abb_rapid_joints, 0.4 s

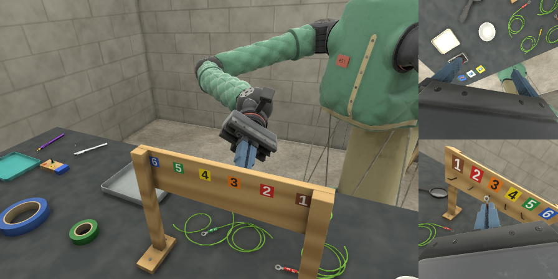R joints 81 9 -85 94 -161 35 28, 816 372 204, 58 78 -21, 72 -38 57, 4. L joints 5 105 9 114 110 -97 25, 563 587 313, 0 0 -100, 0 -100 0, 110. Torso joints 553. Camera 1001 707 477, -31 -82 -48, -92 38 -6
T_ROB_R: MoveAbsJ [81.0,8.8,-84.8,94.3,-161.0,35.1,28.4], vmax, fine, tool0;
T_ROB_R: g_MoveTo 4.2;
T_ROB_L: MoveAbsJ [5.4,105.3,9.4,113.8,109.8,-96.8,25.4], vmax, fine, tool0;
T_ROB_L: g_MoveTo 110.0;
Set_torso [553.2];

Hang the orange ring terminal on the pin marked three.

T_ROB_R: MoveAbsJ [80.6,8.3,-84.8,93.1,-161.2,34.4,28.1], vmax, fine, tool0;
T_ROB_R: g_MoveTo 0.2;
